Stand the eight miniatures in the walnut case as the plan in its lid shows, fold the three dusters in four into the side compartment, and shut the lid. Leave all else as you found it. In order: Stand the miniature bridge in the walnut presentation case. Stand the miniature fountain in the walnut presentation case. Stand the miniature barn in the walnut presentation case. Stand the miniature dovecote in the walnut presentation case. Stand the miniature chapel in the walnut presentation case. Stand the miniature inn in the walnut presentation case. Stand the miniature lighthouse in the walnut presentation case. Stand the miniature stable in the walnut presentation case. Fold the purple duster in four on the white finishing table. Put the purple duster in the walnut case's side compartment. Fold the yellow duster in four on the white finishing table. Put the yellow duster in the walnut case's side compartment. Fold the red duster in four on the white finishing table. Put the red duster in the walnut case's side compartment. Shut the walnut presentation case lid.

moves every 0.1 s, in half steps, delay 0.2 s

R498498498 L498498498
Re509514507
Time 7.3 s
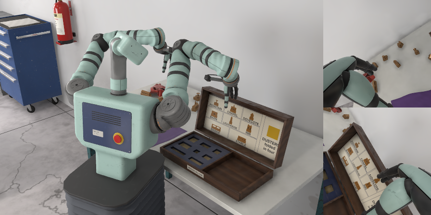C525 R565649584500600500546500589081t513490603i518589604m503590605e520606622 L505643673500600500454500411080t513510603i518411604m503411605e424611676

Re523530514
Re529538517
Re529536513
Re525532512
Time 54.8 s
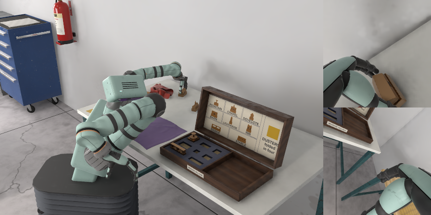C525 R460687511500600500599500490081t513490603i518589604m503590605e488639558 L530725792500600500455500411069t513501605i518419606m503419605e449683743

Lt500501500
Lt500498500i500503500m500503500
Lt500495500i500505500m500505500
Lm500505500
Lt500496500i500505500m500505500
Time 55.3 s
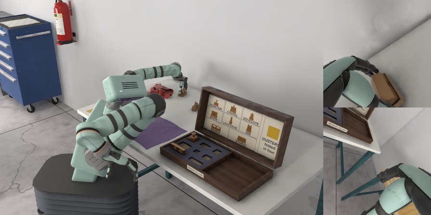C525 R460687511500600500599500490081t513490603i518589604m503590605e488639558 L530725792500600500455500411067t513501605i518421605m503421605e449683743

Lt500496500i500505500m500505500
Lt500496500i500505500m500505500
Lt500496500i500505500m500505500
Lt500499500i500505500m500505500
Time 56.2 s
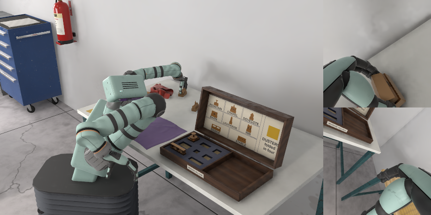C525 R460687511500600500599500490081t513490603i518589604m503590605e488639558 L530725792500600500455500411053t513495605i518430605m503430605e449683743

Lt501478497i499514498m500508498
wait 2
L498486498
L496474496500502500500
L497458494
L497444492500504498500
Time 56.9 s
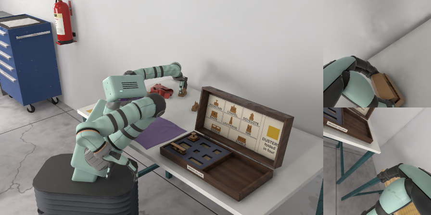C525 R460687512500600500599500490081t513490603i518589604m503590605e488639558 L530725792500600500455500411050t513494605i517431605m503430605e449683743

L497428486500508500500
L496426474500512500500
L494438451500520500500e492510501
L490450433500526500500
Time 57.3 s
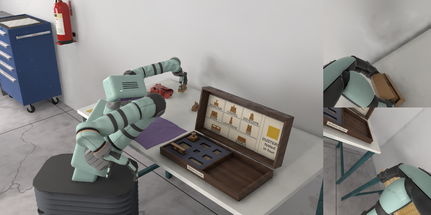C525 R460687512500600500599500490081t513490603i518589604m503590605e488639558 L530713790500600500450500413050t513494605i517431605m503430605e448682743

L491460423500530500500
L491470417500532500500
L490474415500534500500
L489474417500534502500e488512499
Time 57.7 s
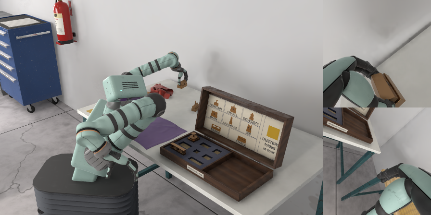C525 R460687512500600500599500490081t513490603i518589604m503590605e488639558 L529705776501600500434501425050t513494605i517431605m503430605e443686744

L489472417498532502500e494510499
L492474415498532502500e498508500
L490472415498532500500e500500500
L489472417498532500500e502500500
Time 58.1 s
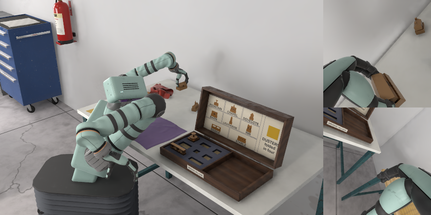C525 R460687512500600500599500490081t513490603i518589604m503590605e488639558 L527700758500600500418501443050t513494605i517431605m503430605e440689744

L489474417498530500500e506496501
L490476415498528502500e504496502
L488478415498526502500e510490501
L486480414498524500500e508492501
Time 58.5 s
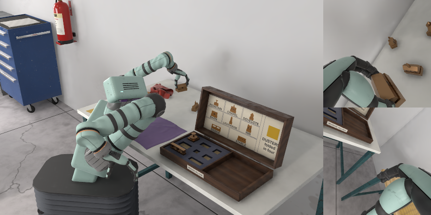C525 R460687511500600500599500490081t513490603i518589604m503590605e488639558 L525696741500600500407501463050t513494605i517431605m503430605e440689744

L488482415498524500500e510490501
L488480413498522500500e518484500
L486480412500522502500e524482500
L486480414500522502500t500478497e520474500
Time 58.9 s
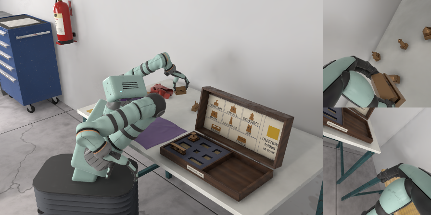C525 R460687511500600500599500490081t513490603i518589604m503590605e488639558 L523693723501600500402501480050t513494605i517431605m503430605e441687744

L487478417498522500500e518466498
L486480414498522500500e524468496
L486482414498522502500e532472497
L488482415498522502500e539472495
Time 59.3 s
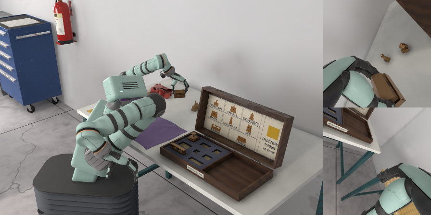C525 R460687511500600500599500490081t513490603i518589604m503590605e488639558 L520690705500600500400501496050t512494604i517431605m503430605e446682743

L488482415498522500500e541470492
L490486413498522500500
L492490411498524500500
L496494413498524500500
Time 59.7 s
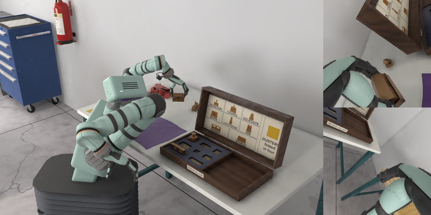C525 R460687511500600500599500490081t513490603i518589604m503590605e488639558 L518688687500600500401500513050t512494604i517431605m503430605e454675742

L498498413498524500500
L500500414498524500500
L500502414500524500500
L500502414500524500500e553458467
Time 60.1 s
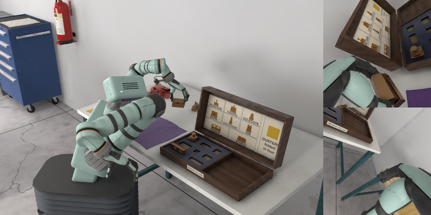C525 R460687511500600500599500490081t513490603i518589604m503590605e488639558 L518689668500600500405500530050t512494604i517431605m503430605e465667737

L502504414498526500500
L504506416498526500500
L505514418498526502500
L507522418498528500500
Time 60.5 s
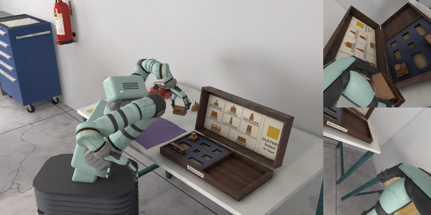C525 R460687511500600500599500490081t513490603i518589604m503590605e488639558 L519691650500600501412500548050t512494604i517431605m503430605e476659729

L511528423498530500500
L511532427498530500500
L510538437498526500500
L509542449498520500500
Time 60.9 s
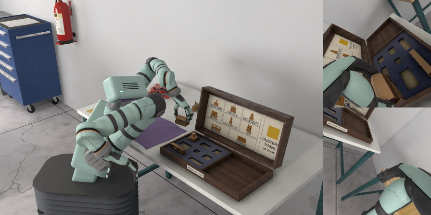C525 R460687511500600500599500490081t513490603i518589604m503590605e488639558 L521697633500600501424499565050t512494604i517431605m503430605e489657719

L505544468498514500500
L499544484498508500500
L499540494e514514495
L498532500498502500500
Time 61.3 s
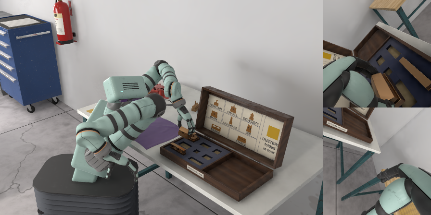C525 R460687511500600500599500490081t513490603i518589604m503590605e488639558 L523708624499600501434499575050t512494604i517431605m503430605e497660714

L496522500
L496514500
L498504500
hold
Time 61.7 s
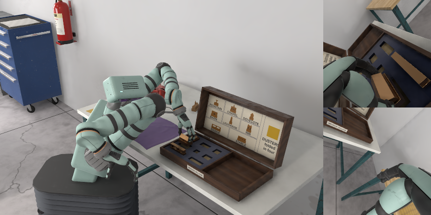C525 R460687511500600500599500490081t513490603i518589604m503590605e488639558 L523715623499600500435500576050t512494604i517431605m503430605e498662714

hold
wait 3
L496494502
hold
hold
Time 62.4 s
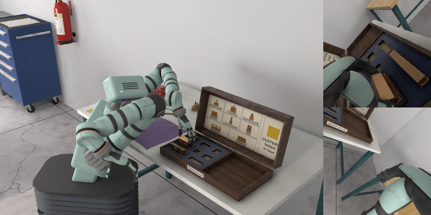C525 R460687511500600500599500490081t513490603i518589604m503590605e488639558 L523716623499600500435500576050t512494604i517431605m503430605e498662714

hold
L498496498
L498500498500498498500
L498500498
L498500500500498500500
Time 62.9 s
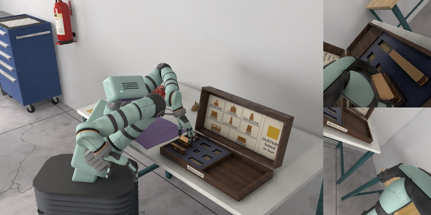C525 R460687511500600500599500490081t513490603i518589604m503590605e488639558 L523717623500600500434500575050t512494604i517431605m503430605e498663714

L498502500
L498504500
L498502500t502478497m500507499
L498500500
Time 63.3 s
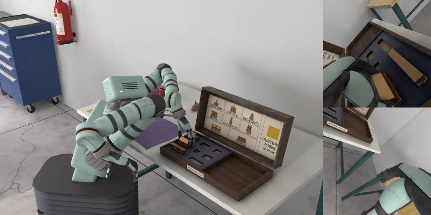C525 R460687511500600500599500490081t513490603i518589604m503590605e488639558 L523719623500600500434500575050t512494604i517431605m503430605e499663714

hold
hold
hold
L498498500t502483499i500510499m500506500
Lt500494500i500503500m500502500
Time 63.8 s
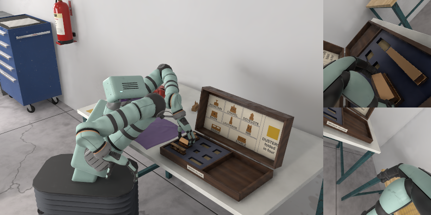C525 R460687511500600500599500490081t513490603i518589604m503590605e488639558 L523719623500600500434500575050t512494604i518431605m503430605e499664714

Lt500501500i500499500m500499500
Lt500501500i500499500m500499500
Lt500501500i500498500m500498500
Lt500502500i500498500m500497500
Lt500505500i500493500m500494500
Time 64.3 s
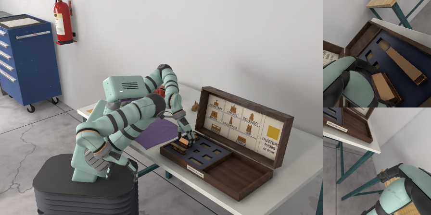C525 R460687511500600500599500490081t513490603i518589604m503590605e488639558 L523719623500600500434500575055t512496604i518429605m503428605e499664714

Lm500494500
Lt500502500
hold
hold
hold
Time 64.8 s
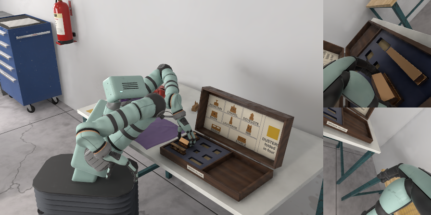C525 R460687511500600500599500490081t513490603i518589604m503590605e488639558 L523719623500600500434500575065t512500604i518422605m503422605e499664714

L498484500
L498468500
L498450502500498500500
L495438508502496500500
L492432525502490500500t501495501i500503501m500502500
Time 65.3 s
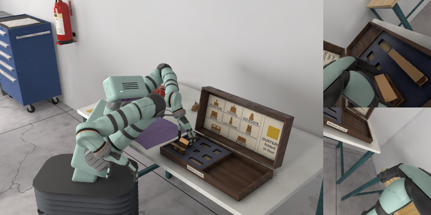C525 R460687511500600500599500490081t513490603i518589604m503590605e488639558 L523715623500600500433500575065t512500604i518422605m503422605e498661714

L490430547500486500500t501498500i500502500
L488438567500482500500t500496500i500503500m500501500
L485448579500480500500t500491500i500506500m500503500
L485454583500478500500t500501500i500499500m501500500
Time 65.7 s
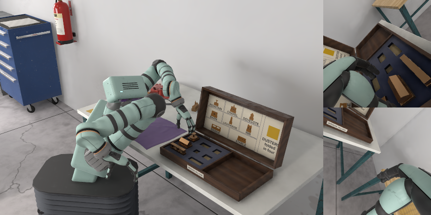C525 R460687511500600500599500490081t513490603i518589604m503590605e488639558 L522701631500600500428500569061t513497605i518424606m503423605e488658721

L486460585502480500500t500495500i500503500m500503500
L490470589502482500500t500502500i500499500
L490478591502484500500i500501500
L492486594502484500500t500498500i500502500m500502500
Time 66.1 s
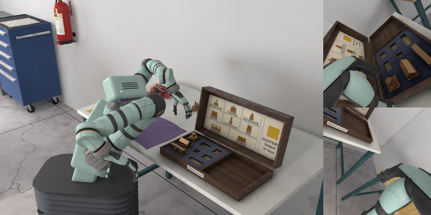C525 R460687511500600500599500490081t513490603i518589604m503590605e488639558 L519692649500600499418501557054t513493605i518427606m503425605e473663733

L494490594502486500500t500500499i500501500
L498492594502486502500t500498500i500501500
L502492595502488502500t500491499i500506499m500505499
L518498588502490500500t500501500i500501500m500501500e463530513
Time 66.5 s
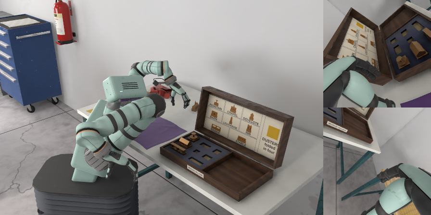C525 R460687511500600500599500490081t513490603i518589604m503590605e488639558 L518690669500600499412501548052t513493605i518428606m503427605e458672740

L537504582t500501500e483522507
L556510569t500504500
L569516560504500500500
L573518555502502500500
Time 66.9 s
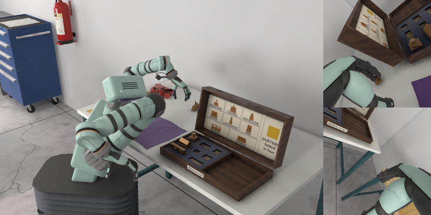C525 R460687511500600500599500490081t513490603i518589604m503590605e488639558 L524690688500600499410500543049t513491605i518430606m503429605e452677742

L576518549502504498500m500501500
L579522537
L579528519502502498500t500499500i500499500
L573532487i500501500
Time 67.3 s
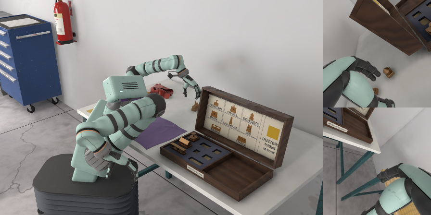C525 R460687511500600500599500490081t513490603i518589604m503590605e488639558 L540694699499600499411499545050t513492604i518429606m503429605e459673741

L566534458
L557534447
L547530448e555482473
L538526455e547484474
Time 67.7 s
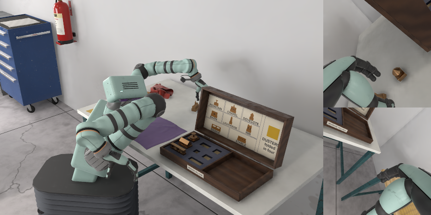C525 R460687511500600500599500490081t513490603i518589604m503590605e488639558 L556702695499600500411499546049t513492604i518430606m503429605e472669736

L531520463t500499500
L523514472m500501500
L516510479
L507504489
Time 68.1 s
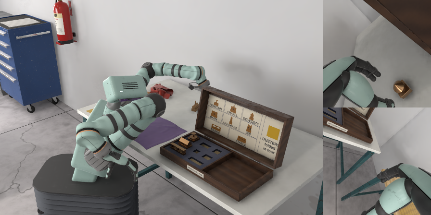C525 R460687511500600500599500490081t513490603i518589604m503590605e488639558 L564707687499600500411499546049t513491604i518430606m503429605e479667731

hold
hold
L496504498
L496512496
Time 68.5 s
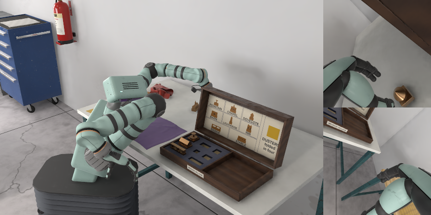C525 R460687511500600500599500490081t513490603i518589604m503590605e488639558 L566709685499600500411499546048t513491604i518430606m503430605e481667731

L496520496500500498500
L496526496
L496534498i500501500m500501500
L496540498t500499500
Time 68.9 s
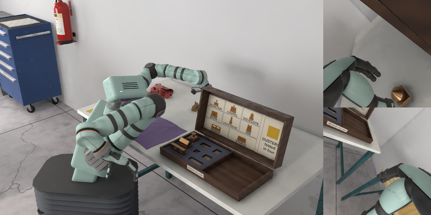C525 R460687511500600500599500490081t513490603i518589604m503590605e488639558 L566713684500600500411500546048t513491604i518430606m503430605e481668731

L496538498t500495500i500502500m500502500
L496534498t500499500m500501500
L496528498
L498524498
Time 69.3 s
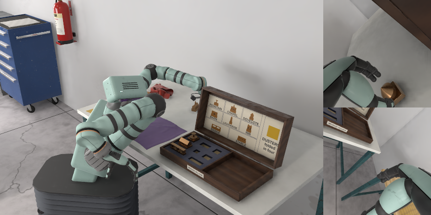C525 R460687511500600500599500490081t513490603i518589604m503590605e488639558 L566722684500600500411500546044t513489604i518431606m503432605e481670731

L498516500
L498510500
L498504498
hold
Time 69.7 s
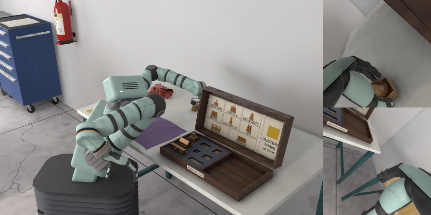C525 R460687511500600500599500490081t513490603i518589604m503590605e488639558 L566727684500600500411500546045t513489604i518432606m503432605e482671732

hold
hold
L496496500t500495500i500505500m500505500
hold
Li500505500m500505500
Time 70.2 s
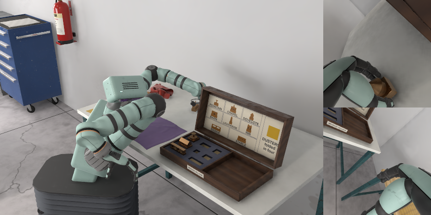C525 R460687511500600500599500490081t513490603i518589604m503590605e488639558 L565728684500600500411500546043t513489604i518433606m503433605e482671732

Lt500496500i500506500m500505500
Lt500496500i500506500m500505500
Lt500496500i500506500m500505500
Lt500501500i500502500m500506500
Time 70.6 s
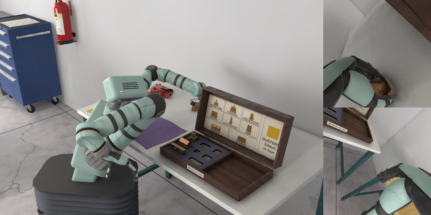C525 R460687511500600500599500490081t513490603i518589604m503590605e488639558 L565728684500600500411500546031t513484605i518440606m503439605e482671732

Lt500496499i500504499m500501499
Lt500489498i500508498m500502499
Lt501482496i500511497m500503498
Lm500505498
Lt501483496i499512497m500506498
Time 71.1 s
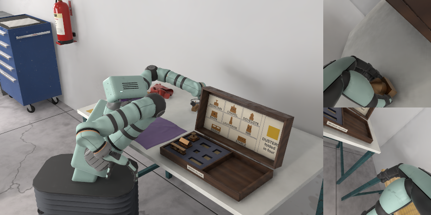C525 R460687511500600500599500490081t513490603i518589604m503590605e488639558 L565728684500600500411500546028t513483604i518442606m503441605e482671732

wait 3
L498486500
L498474500
L496460500
L494448499
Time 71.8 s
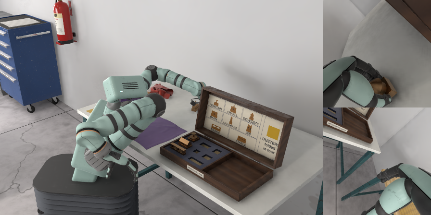C525 R460687511500600500599500490081t513490603i518589604m503590605e488639558 L566726684500600500411500546028t513483604i518442606m503442605e482671732

L489434507500498500500
L483426515
L469432527500498500500
L458440540
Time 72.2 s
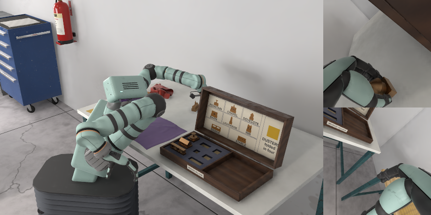C525 R460687511500600500599500490081t513490603i518589604m503590605e488639558 L564713686500600500411500545028t513483604i518442606m503442605e478669733

L451448550500496500500
L445452551
L442456547502494502500
L438456537502492502500
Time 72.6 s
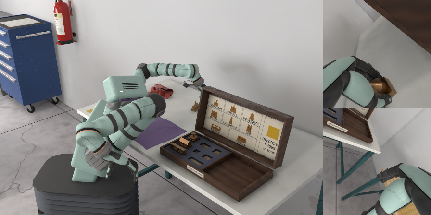C525 R460687511500600500599500490081t513490603i518589604m503590605e488639558 L554702696501600499410501543028t513483604i518442606m503442605e467671738

L433458512500490502500
L427464485500486502500
L427472465502484500500
L430476452502484500500e486512505
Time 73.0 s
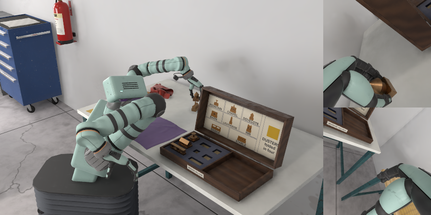C525 R460687512500600500599500490081t513490603i518589604m503590605e488639558 L540695700501600500406501535028t512483604i518442606m503442605e456674741

L431478446500482502500
L433478444500482502500
L439480440500482502500
L448484431500480502500
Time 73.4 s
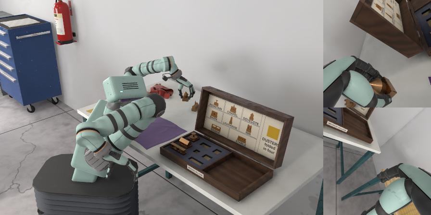C525 R460687511500600500599500490081t513490603i518589604m503590605e488639558 L525691689501600501403501523028t512483604i518442606m503442605e453676742

L467490423500478502500
L484496414498478502500t502482496
L494500411498478502500e580442461
L500500412500478500500
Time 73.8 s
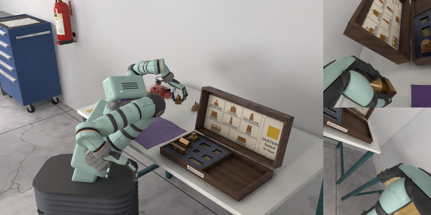C525 R460687511500600500599500490081t513490603i518589604m503590605e488639558 L518689673500600500400500507028t512483604i518442606m503442605e463669738

L500500414500480500500
L502502414498480500500
L509504417498478500500
L519506417500476500500
